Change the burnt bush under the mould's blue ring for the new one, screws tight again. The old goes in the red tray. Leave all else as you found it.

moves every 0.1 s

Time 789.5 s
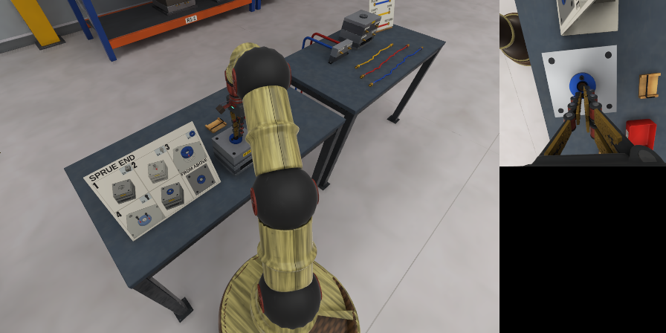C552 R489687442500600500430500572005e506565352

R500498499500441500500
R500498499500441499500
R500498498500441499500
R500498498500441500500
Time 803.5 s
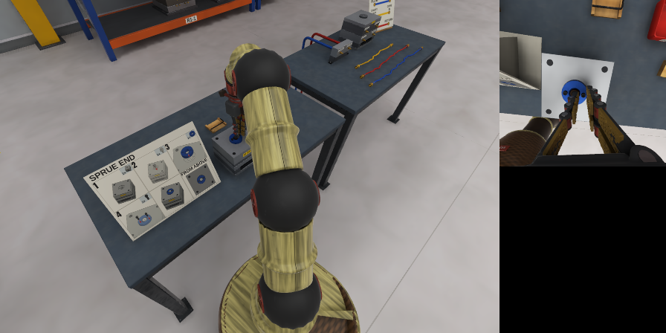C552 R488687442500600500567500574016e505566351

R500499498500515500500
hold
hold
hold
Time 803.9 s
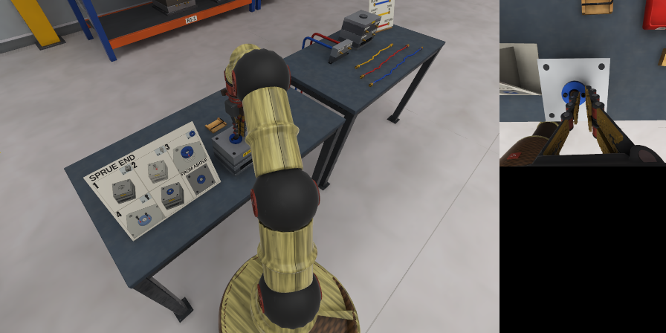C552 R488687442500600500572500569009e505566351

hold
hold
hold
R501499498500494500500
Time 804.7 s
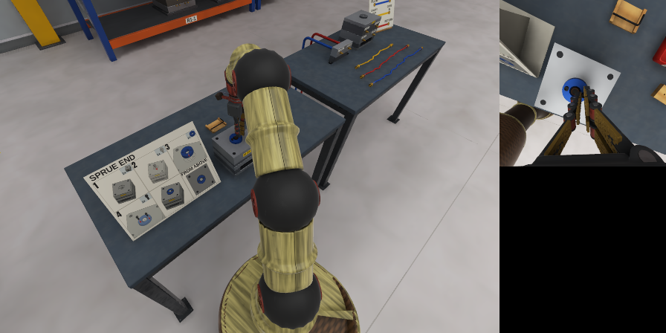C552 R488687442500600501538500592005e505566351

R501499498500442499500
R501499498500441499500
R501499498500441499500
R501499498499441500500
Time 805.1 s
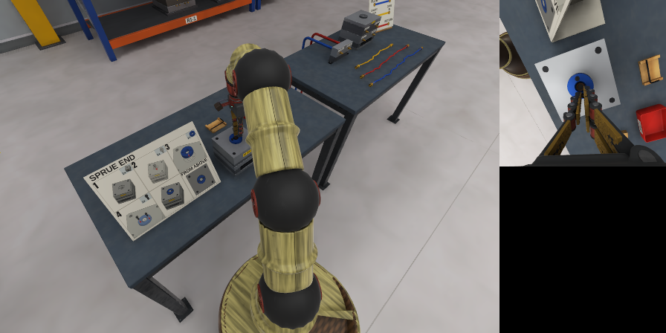C552 R489687442500600501448499585005e505566351

R501499499499442499500
R500499499500442499500
R500499499500441499500
R500499498500441500500
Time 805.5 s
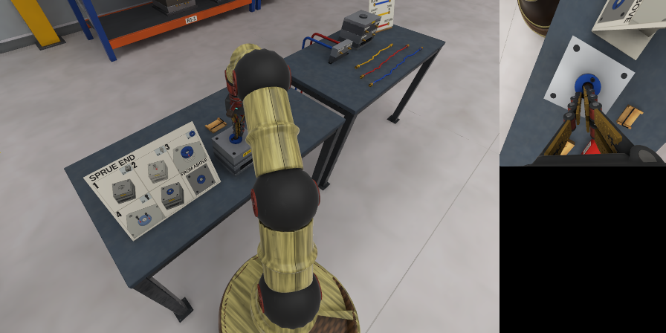C552 R489687442500600500404500530005e505566352

R500499498500441500500
R500499498500441500500
R500499498500441499500
R499499498500441499500
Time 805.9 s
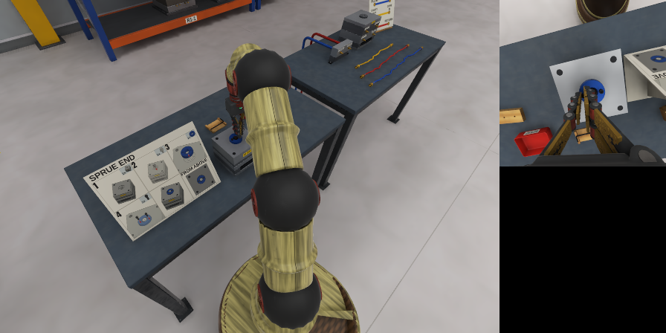C552 R489687443500600500420500440005e506566352

R499499498500441499500
R499499498500441500500
R499499497500441500500
R499499497500441500500
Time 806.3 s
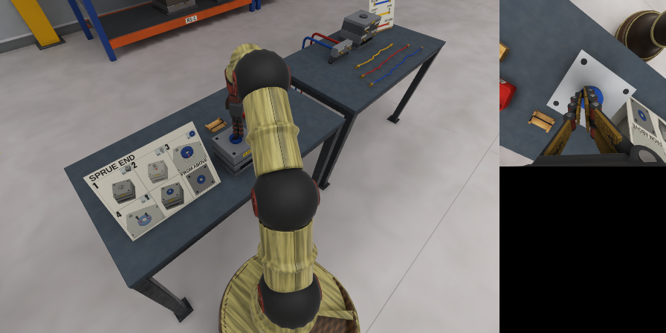C552 R488687443500600500491500400005e505566352

R499499497500442500500
R500499497500442500500
R500499497500441500500
R500499496501441499500
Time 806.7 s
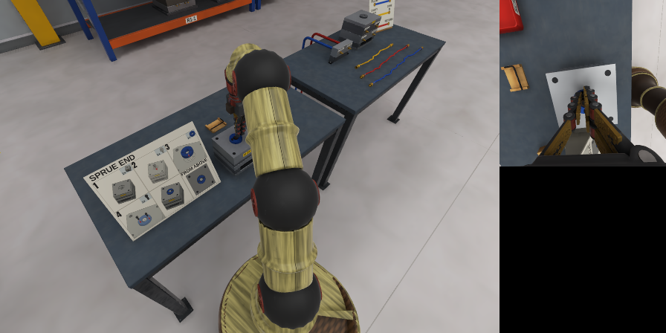C552 R488687443500600500567500426005e505566352

R500499496501441499500
R500499496500452500500
R500499497499473500500
hold
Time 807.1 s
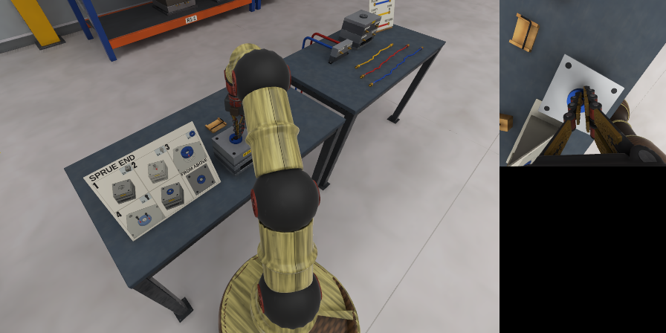C552 R488687442500600500596500472005e505566351

hold
hold
R500498498500500500500
hold
hold
hold
R500498498500500500500
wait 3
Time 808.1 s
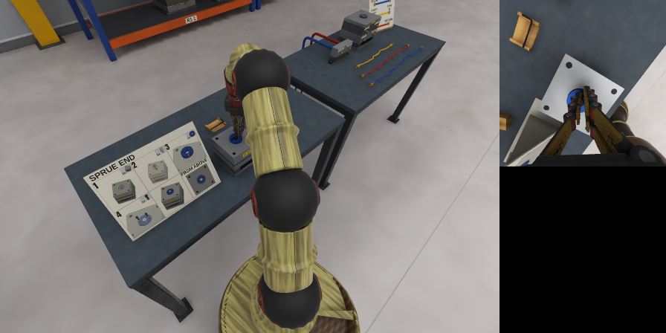C552 R488687442500600500596500473005e505566351

R500498498500500500510
hold
hold
hold
hold
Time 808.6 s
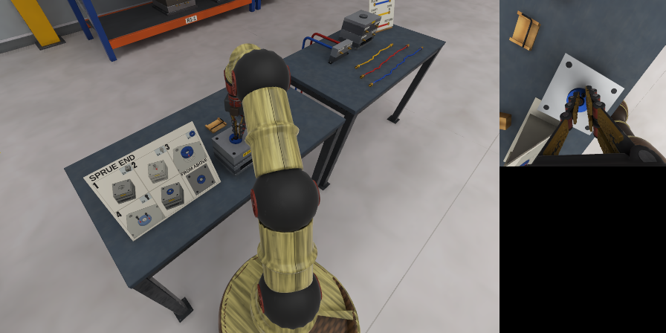C552 R488687442500600500596500473016e505566351

hold
R500498500500504500500
R501497499500524500500
R501497498500544500500
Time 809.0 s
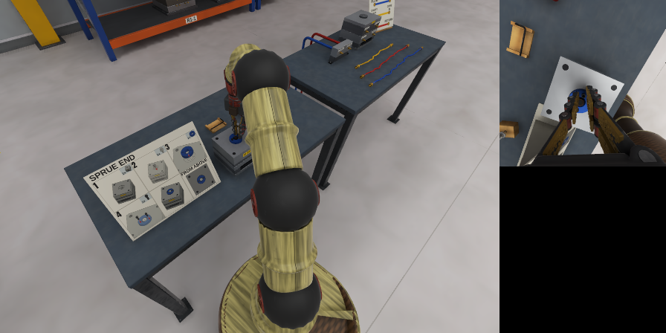C552 R488687442500600500588500453016e505566352

R501496498500555500500
R501497498500557500500
R501497499500558501500
R501498499500559501500
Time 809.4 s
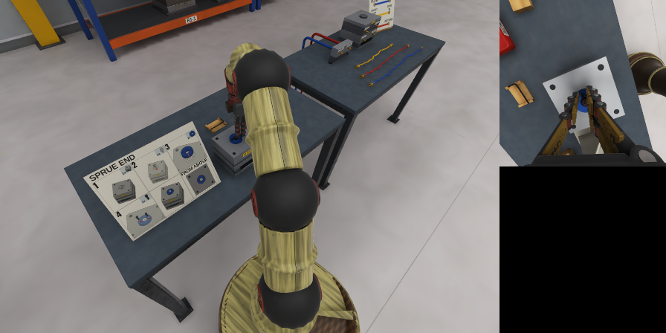C552 R488686442500600500537500407016e505566351

R500498499500559500500
R500498498500559500500
R500498498500559500500
R501498498500559500500
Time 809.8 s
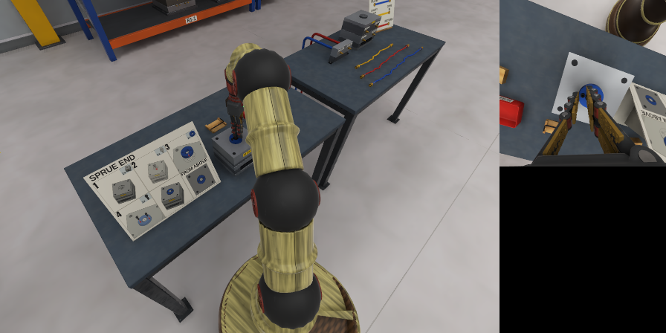C552 R489686442500600500446500416016e505566351

R501498498500559500500
R501498498500559500500
R500498498500558501500
R500498498500558501500
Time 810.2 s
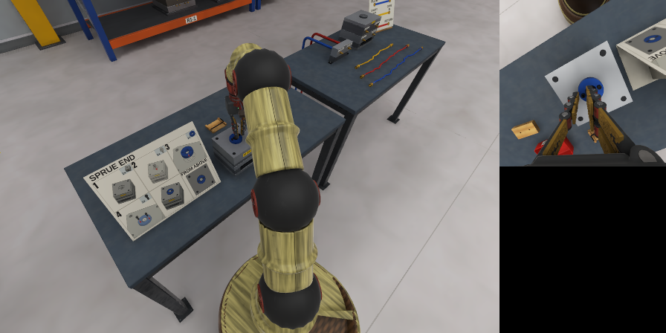C552 R489686442500600500404500473016e505566351

R501498498500559500500
R501498498500559500500
R500498498500559500500
R499498498500559500500
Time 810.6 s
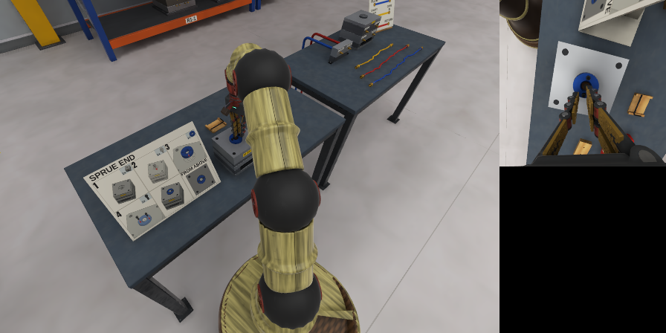C552 R489686442500600500415500553016e505566351

R499498498500558500500
R500498498500558501500
R500498498500559501500
R500498498500559500500
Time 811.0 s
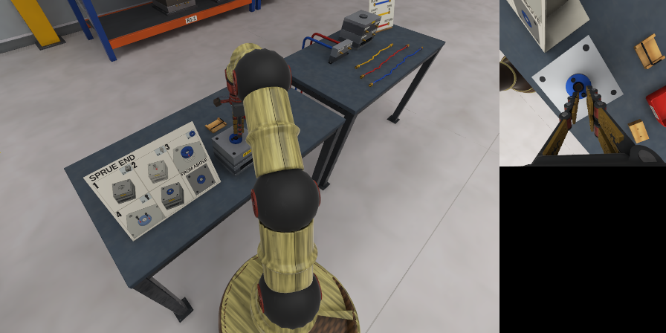C552 R489686442500600500493500600016e506566351

R499499498500559500500
R499499498500558500500
R500500498500549500500
R500500499501538500484
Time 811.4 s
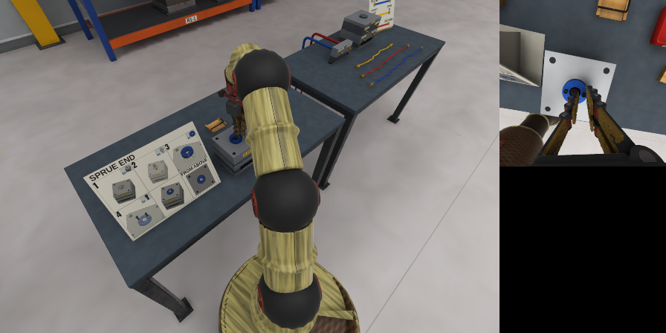C552 R488687442500600499562500578016e505566351

R500500499501522500500
R500498499500509500500
R500498498
hold
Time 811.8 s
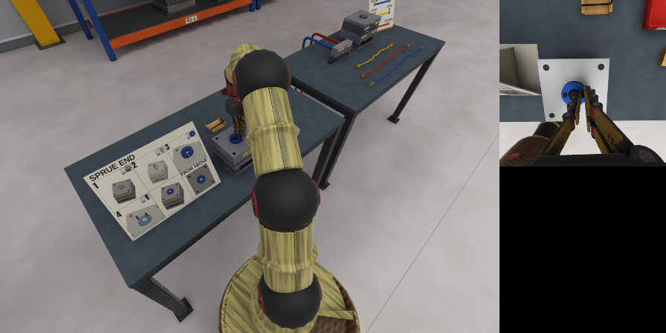C552 R488687442500600500573500569007e505566351

hold
hold
hold
R501499498500498500500
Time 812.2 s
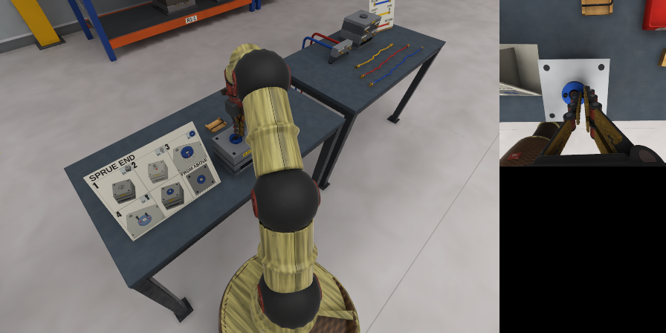C552 R488687442500600500572500569005e505566351

R501499498500488500500
R501499498500475500500
R501499498500460500500
R501499498500449499500
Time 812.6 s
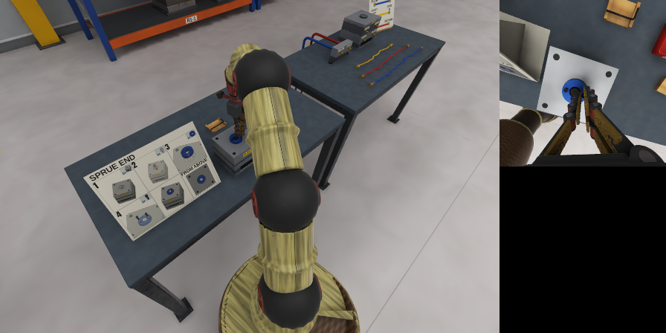C552 R488687442500600500547500588005e506566351

R501499498500443499500
R501499498500441499500
R501499498500441500500
R501499498500441500500
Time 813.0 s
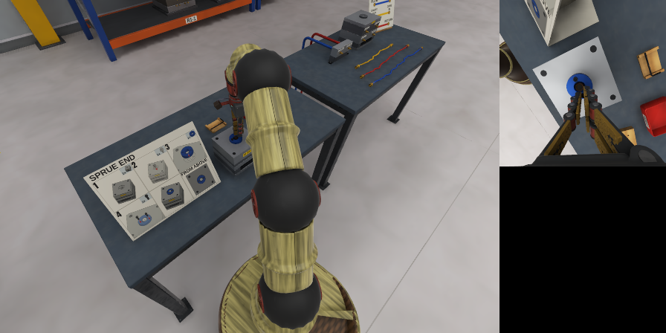C552 R489687442499600500458499591005e505566351

R501499498500441499500
R501499499500441499500
R500499499500441499500
R500499499500442499500
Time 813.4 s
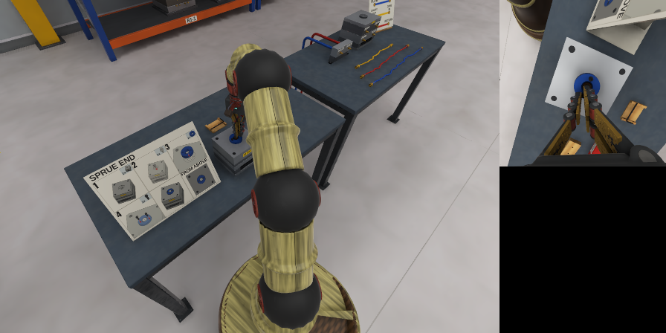C552 R489687442500600500404500529005e506566351

R500499498500442499500
R500499498500441499500
R500499498500441499500
R499499498500441499500
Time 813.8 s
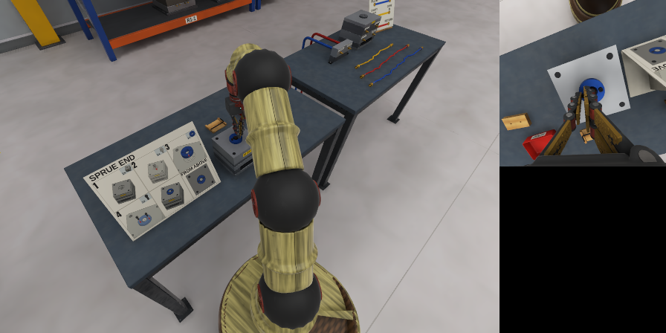C552 R489687443500600500414500449005e506566351

R499499498500441499500
R499499498500441500500
R499499497500441500500
R499499497500441499500
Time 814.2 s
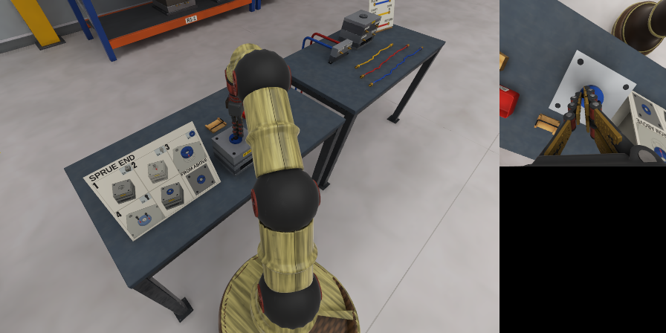C552 R488687443499600500470500405005e505566351

R499499497500441499500
R500499497500441499500
R500499497500442500500
R500499497500442500500
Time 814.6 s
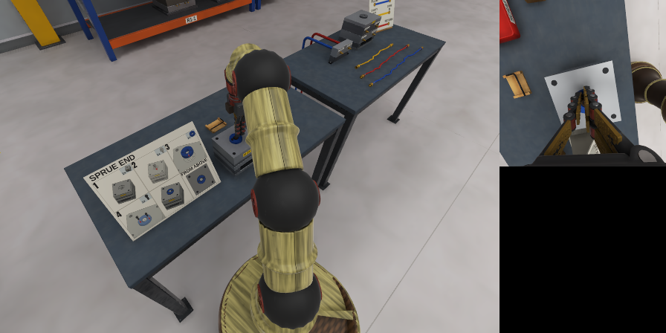C552 R488687443500600500559500419005e505566351

R500499497500441500500
R500499496500443499500
R500499497500462499500
R500499497500484500500
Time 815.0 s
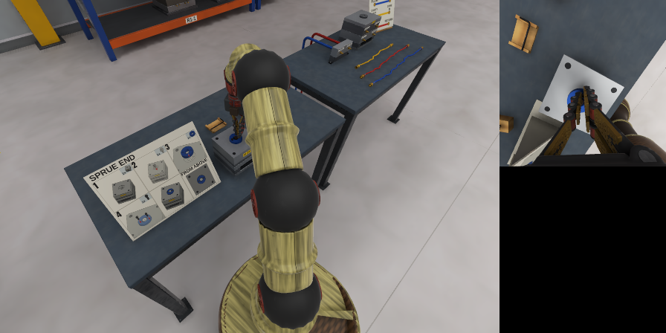C552 R488686442500600500595500469005e505566351

hold
hold
R501499497500501500510
hold
hold
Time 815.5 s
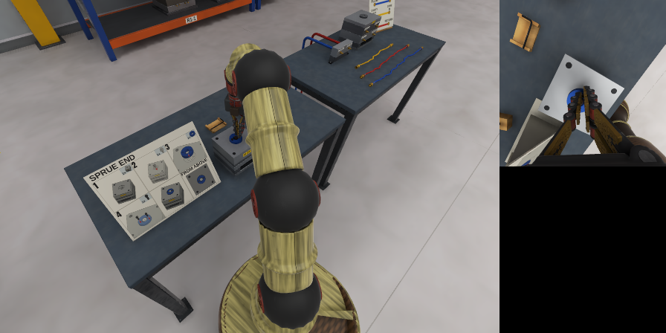C552 R488686442500600501596500472005e505566351

hold
hold
hold
R499498499500503500500
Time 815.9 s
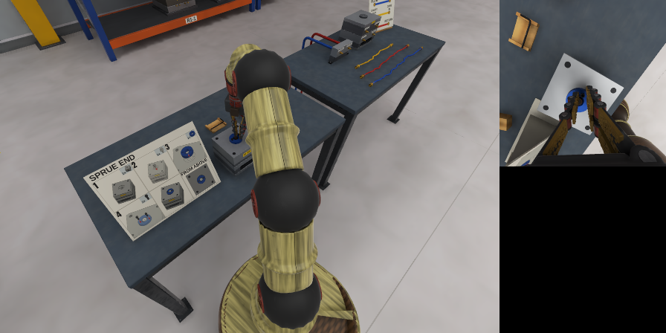C552 R488687442500600500596500472016e505566351

R500497499500521500500
R500496499500542500500
R501495499500555500500
R500496499500559500500
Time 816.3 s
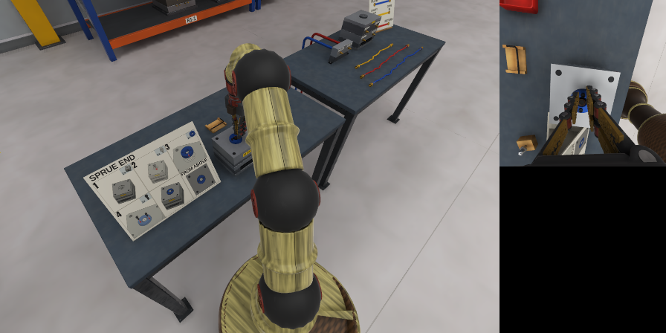C552 R488686442500600500571500430016e505566351

R501497499500559500500
R501498499500559500500
R501498499500559501500
R500498498500559501500
